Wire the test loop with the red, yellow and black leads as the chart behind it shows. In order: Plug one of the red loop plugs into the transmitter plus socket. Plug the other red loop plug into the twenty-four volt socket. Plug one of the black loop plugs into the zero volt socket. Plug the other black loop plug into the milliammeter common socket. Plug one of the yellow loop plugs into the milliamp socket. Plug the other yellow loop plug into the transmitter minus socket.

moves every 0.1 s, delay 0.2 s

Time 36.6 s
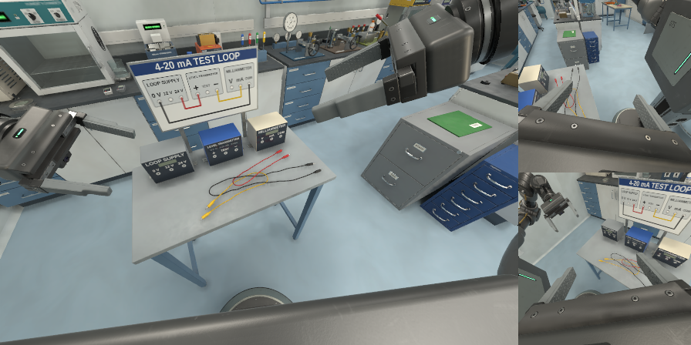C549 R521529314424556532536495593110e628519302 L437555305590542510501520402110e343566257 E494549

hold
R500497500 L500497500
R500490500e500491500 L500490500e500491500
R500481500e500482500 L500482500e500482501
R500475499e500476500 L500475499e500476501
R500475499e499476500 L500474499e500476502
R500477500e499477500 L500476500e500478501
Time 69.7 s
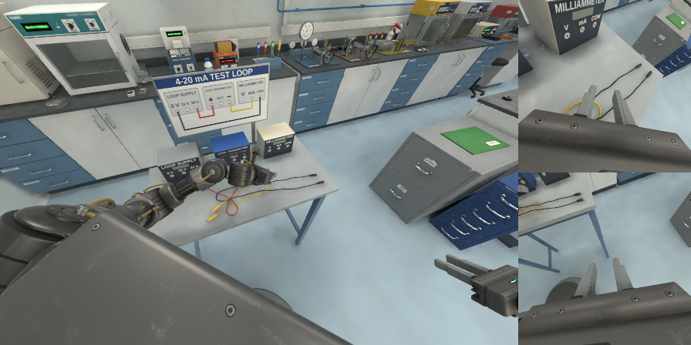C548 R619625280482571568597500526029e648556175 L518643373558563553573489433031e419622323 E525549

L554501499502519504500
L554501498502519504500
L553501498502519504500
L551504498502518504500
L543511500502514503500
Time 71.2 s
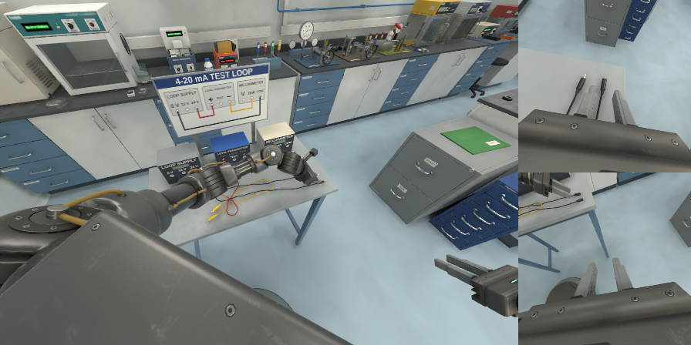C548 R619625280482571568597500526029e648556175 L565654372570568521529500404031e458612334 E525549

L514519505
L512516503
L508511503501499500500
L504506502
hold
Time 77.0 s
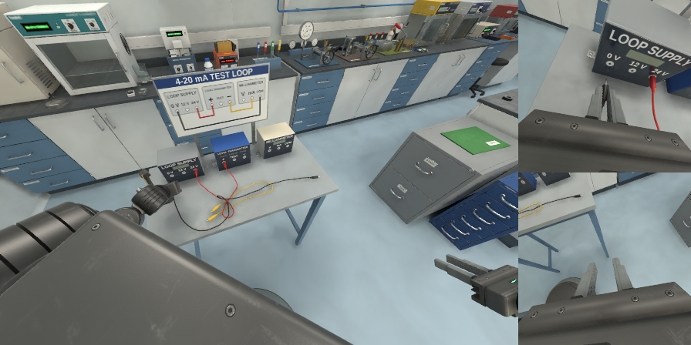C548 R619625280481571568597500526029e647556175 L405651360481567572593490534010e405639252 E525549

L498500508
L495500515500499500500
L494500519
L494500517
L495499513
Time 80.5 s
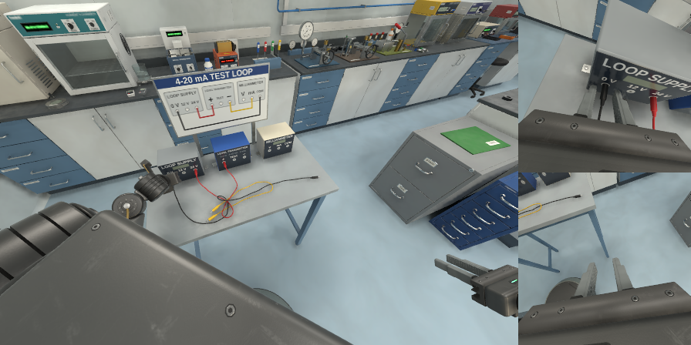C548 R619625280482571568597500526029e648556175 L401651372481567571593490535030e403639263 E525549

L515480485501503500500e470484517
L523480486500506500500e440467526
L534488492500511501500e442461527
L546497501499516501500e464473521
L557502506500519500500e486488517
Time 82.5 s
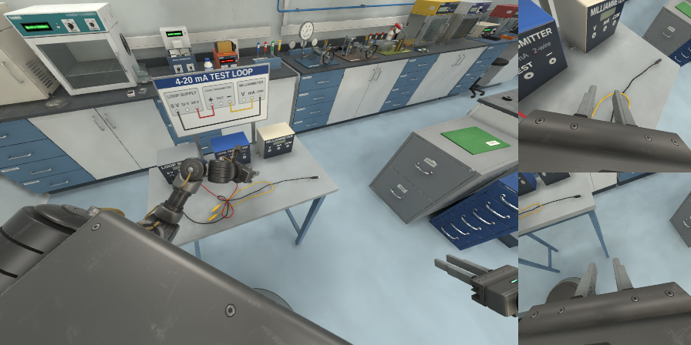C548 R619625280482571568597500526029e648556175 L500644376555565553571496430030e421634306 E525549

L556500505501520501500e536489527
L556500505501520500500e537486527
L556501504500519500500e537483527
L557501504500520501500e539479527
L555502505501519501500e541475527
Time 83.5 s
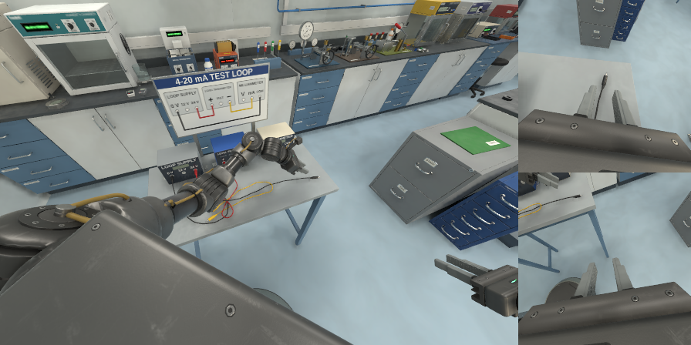C548 R619625280482571568597500526029e647556175 L554648380575566511514500401030e459616330 E525549

L504512501
L501505500
hold
hold
L506508501
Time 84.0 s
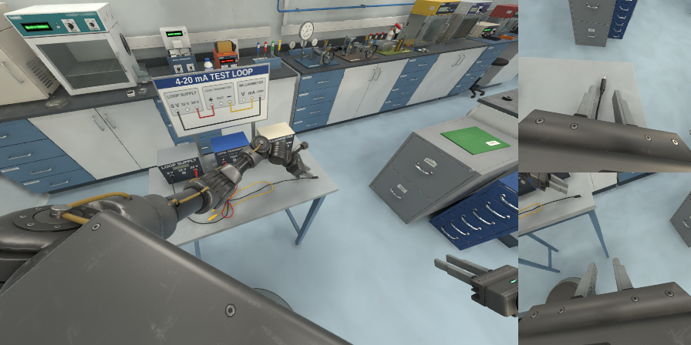C548 R619625280482571568597500526029e648556175 L558653380575566509512500401030e463614331 E525549

L513515503e509492505
L517519503e512488507
L515518504e513487507
L512516502e513490504
L509512501e511492502
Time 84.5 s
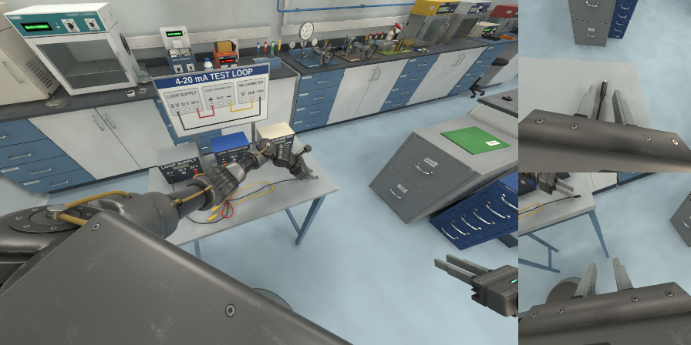C548 R619625280482571568597500526029e647556175 L564660381575566509512500401030e467610333 E525549

L505506500
hold
hold
L500501501500500500470
hold
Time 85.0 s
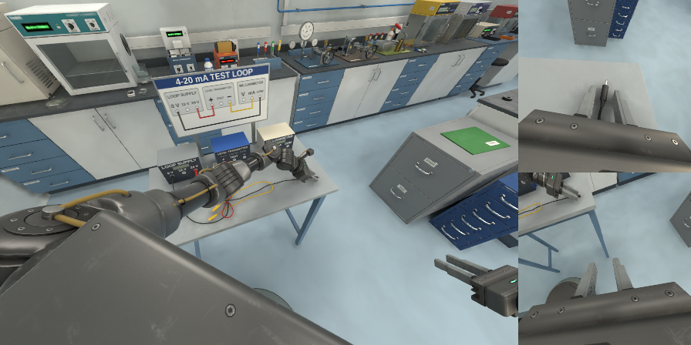C548 R619625280482571568597500526029e648556175 L567663382575566509512500401030e470608333 E525549

hold
L500501501
hold
hold
hold
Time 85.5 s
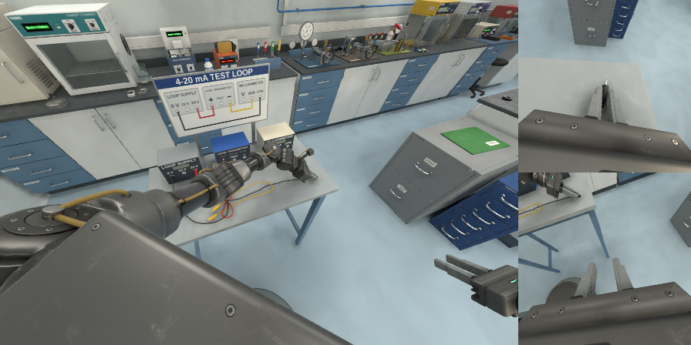C548 R619625280481571568597500526029e648556175 L567663382575566509512500401011e470608333 E525549

L499491501500498499500
L499480502499496499500e488503503
L499472503498492498500e484505501
L498472504497488496500
L495481506497484495500
L493490509497482494500
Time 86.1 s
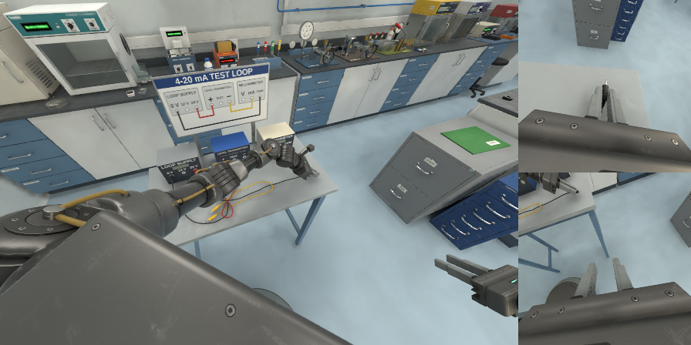C548 R619625280481571568597500526029e647556175 L566655383575564514520498402011e465611333 E525549

L492498510497481494500
L492499511497480494500
L492499510497480495500
L492498509497481495500
L492498509497481494500
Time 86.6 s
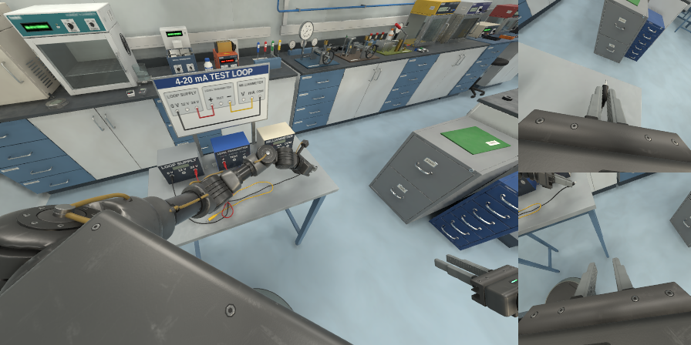C548 R619625280481571568597500526029e648556175 L563651387573559535550489414011e460620326 E525549

L492499510497481494500
L491500509497481494500e503513483
L491499509497481495500
L491499509497481495500
L491498509497481495500
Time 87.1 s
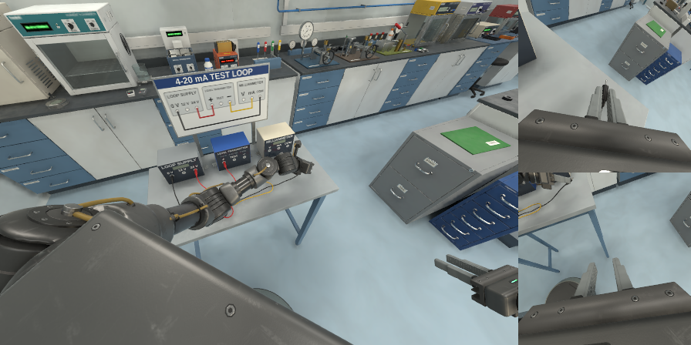C548 R619625280481571568597500526029e648556175 L558651392564555555574478436011e460626318 E525549

L491499508497480495500
L490499509497480495500
L490500509497481494500
L490499509497481494500
L490498508497481495500e518497496
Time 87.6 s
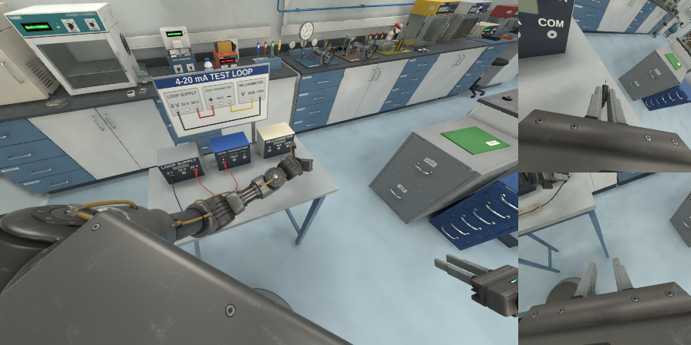C548 R619625280482571568597500526029e647556175 L554650397547553570588468466011e464628315 E525549

L490499508497481495500
L490499507497480495500
L490499508497480495500
L490499508497481495500
L490500508497482495500
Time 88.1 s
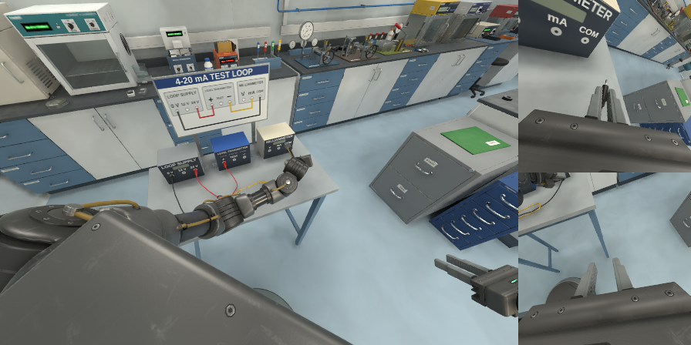C548 R619625280482571568597500526029e647556175 L549649401527554580590457498011e474625314 E525549

L489501508497483496500
L491502510497486496500
L492504512498490497500
L493505513499493498500
L495504508
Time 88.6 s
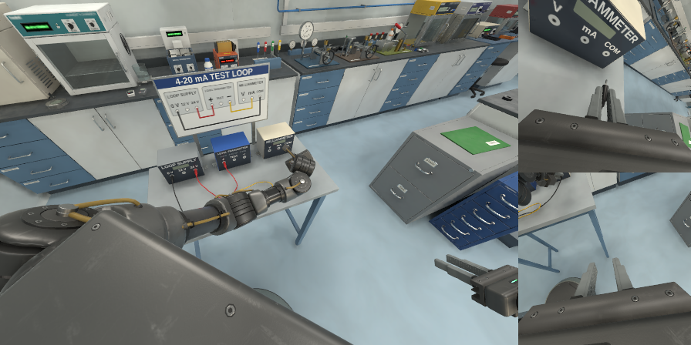C548 R619625280482571568597500526029e647556175 L544650406508557582583451526010e483619315 E525549

L498501503
hold
hold
hold
hold
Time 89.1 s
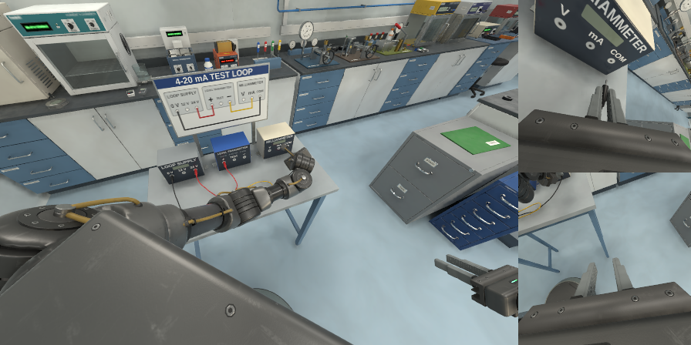C548 R619625280481571568597500526029e647556175 L542651409505557582582450530010e484618316 E525549

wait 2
L498499509500499500500
L495498518
L494498522
L493498521
L494499517
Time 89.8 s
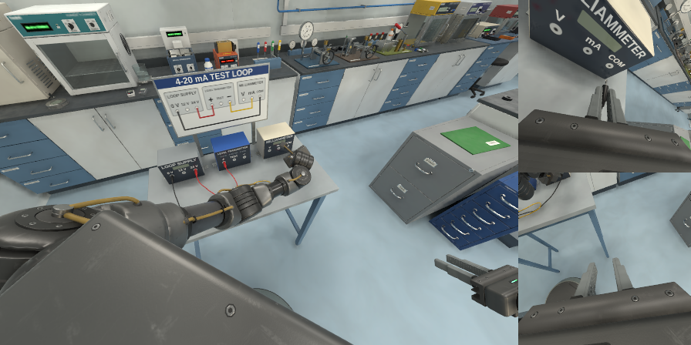C548 R619625280481571568597500526029e647556175 L541651414504557582581451530010e485615318 E525549

L495499513
L496500510
L496500508
L497499506
hold
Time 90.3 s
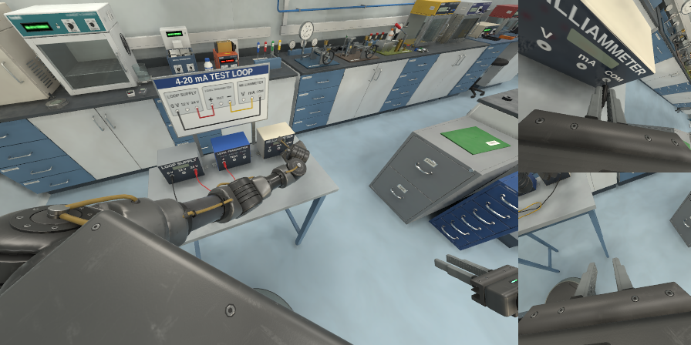C548 R619625280482571568597500526029e647556175 L539651421504557582581451530011e485612322 E525549

hold
L498500507
L496500511
L496500513
L495500514
L495500513
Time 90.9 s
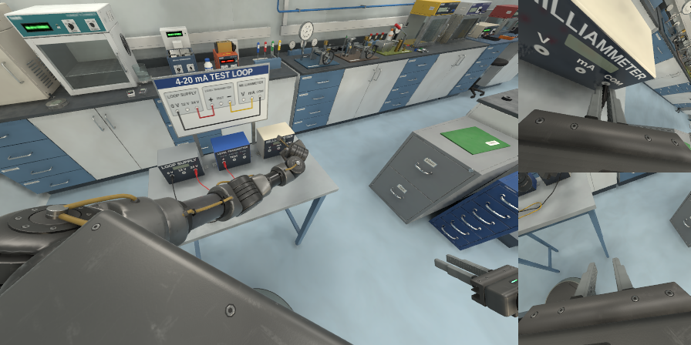C548 R619625280482571568597500526029e648556176 L538651423504558581581451531011e485610323 E525549

L496500511
hold
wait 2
L499500504
L501500499
L501499498
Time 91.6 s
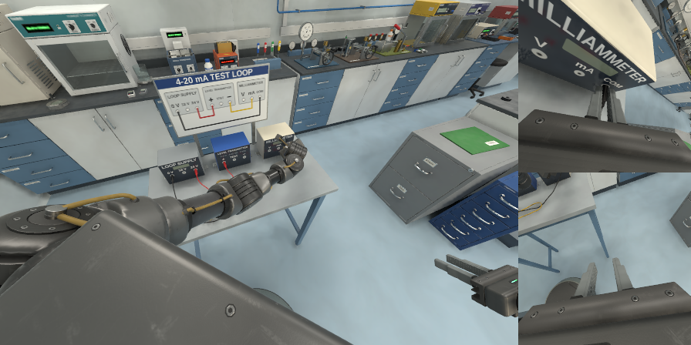C548 R619625280481571568597500526029e647556176 L538651424505558581582451531011e485610324 E525549

hold
L500499498
hold
L501499498
L500499498
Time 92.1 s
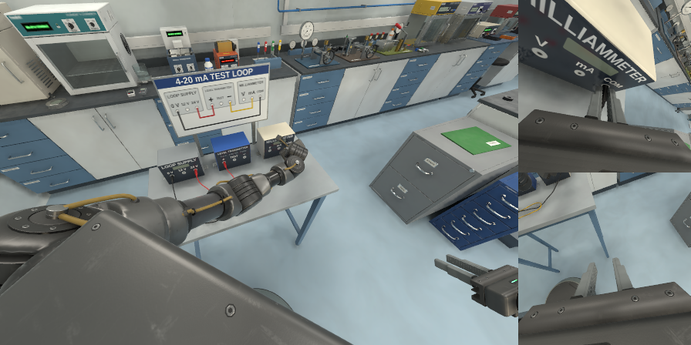C548 R619625280481571568597500526029e647556175 L538651423504557582581450530011e485611323 E525549

hold
hold
L501499498500500500519
hold
hold
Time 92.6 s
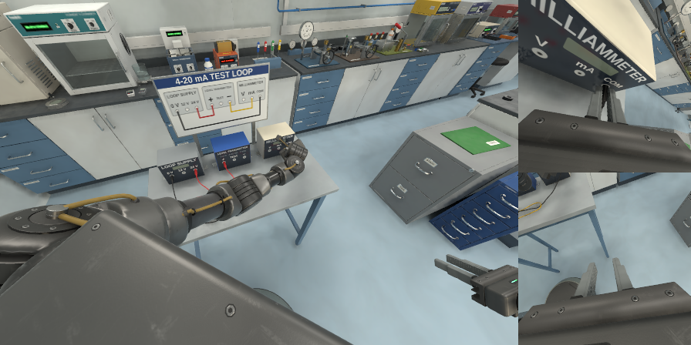C548 R619625280481571568597500526029e647556175 L538651423504557582581450530011e485611322 E525549

hold
hold
hold
hold
hold
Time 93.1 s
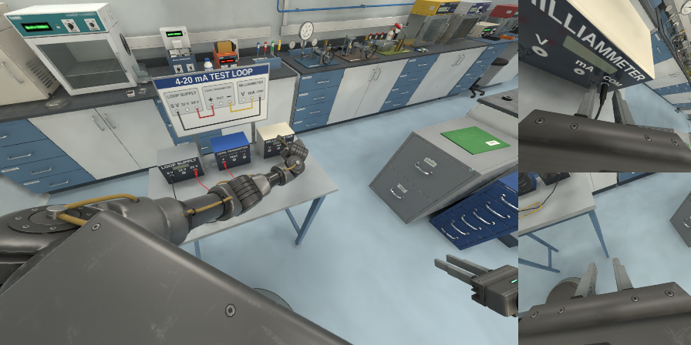C548 R619625280481571568597500526029e647556175 L538651422504557582581450530030e485611322 E525549

hold
Le490500507
Le482498514
Le479496517
Le481493517
Le483492517
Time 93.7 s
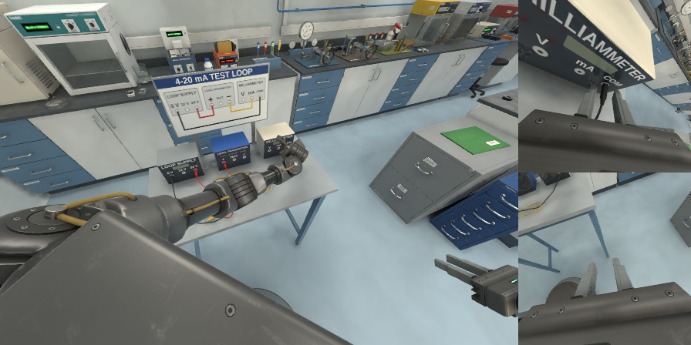C548 R619625280481571568597500526029e647556175 L538651422504557582581450530030e479610327 E525549

Le484490517
Le487488516
Le489485515
L500500500e492484515
Le494483514
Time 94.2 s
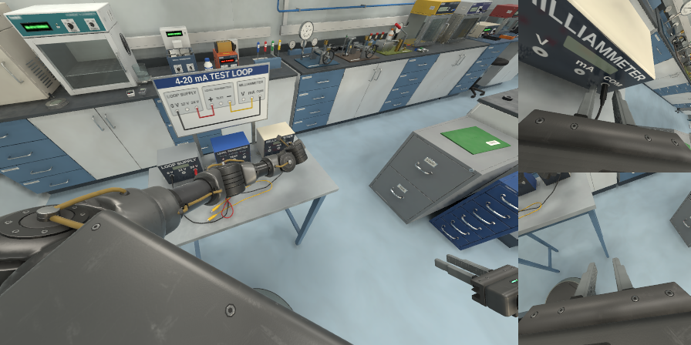C548 R619625280481571568597500526029e647556175 L538651422504557582581450530030e472605335 E525549

Le497482513
Le499480512
L500495494
L500487486e489493508
L498479476499502500500e477499508
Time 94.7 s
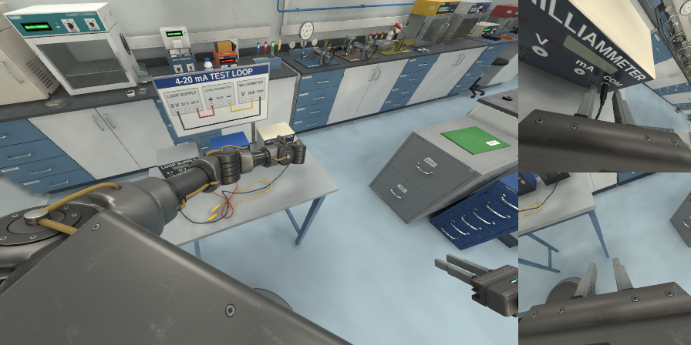C548 R619625280481571568597500526029e647556175 L538650422504557582582450530030e470596341 E525549

L495471470500505501500
L489468466500510503500
L485466466501514505500
L480469467502517507500
L478471468502518507500
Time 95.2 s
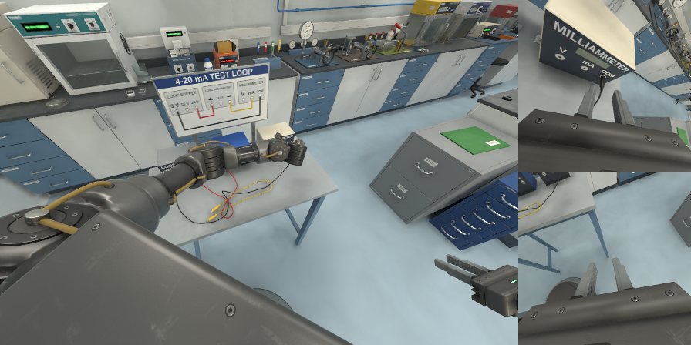C548 R619625280481571568597500526029e647556175 L534636407512557581587454519030e453597345 E525549

L475476470501518507500
L472481472501518507500
L469486474502518507500
L467490476502518507500
L465494478502518507500e461506489
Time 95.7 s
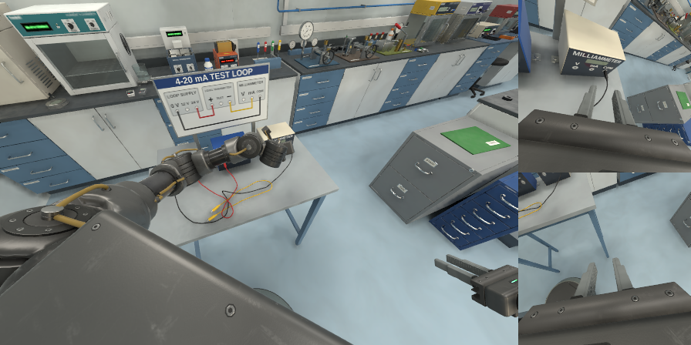C548 R619625280481571568597500526029e647556175 L521625391531557576593465489030e433606340 E525549

L463498478502518507500e454494494
L461499479502518507500e446487494
L461501479501518507500
L461500479501518507500
L462501479501518506500
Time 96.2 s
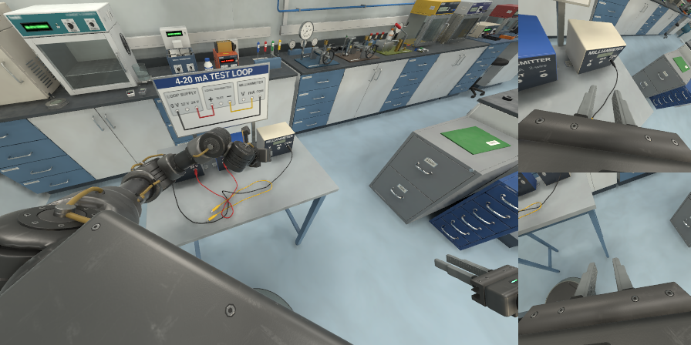C548 R619625280481571568597500526029e647556175 L502623380546559566588477459030e409604335 E525549

L462501479501518506500
L462500478502519507500
L462500478502519507500
L461501478502518507500
L461501478501518506500
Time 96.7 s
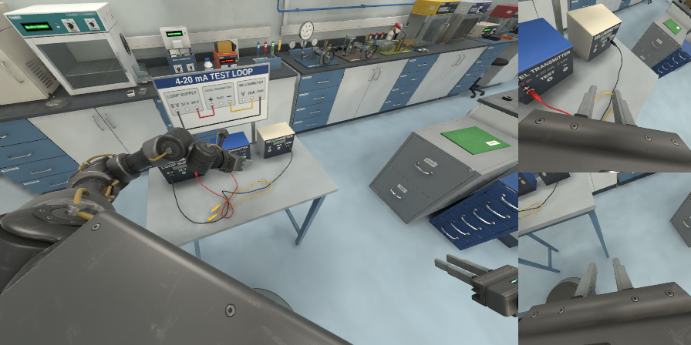C548 R619625280481571568597500526029e648556175 L483624369558563551573489432030e381593325 E525549

L461500478501518506500
L463500479502517506500
L466500481502516506500
L473500485501513505500
L480500490500509503500
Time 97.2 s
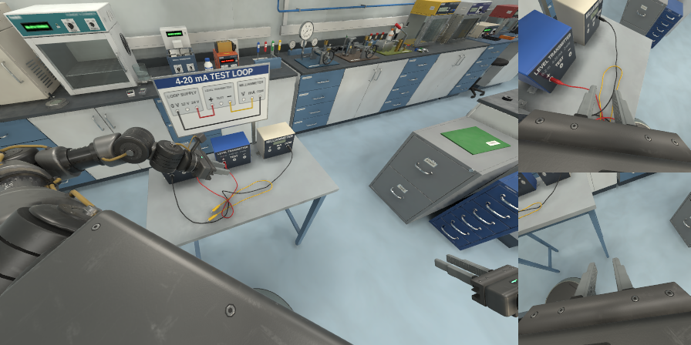C548 R619625280481571568597500526029e648556175 L463624359563569535550498413030e362569312 E525549

L489501494500505502500
hold
L499500500500501500500
hold
hold
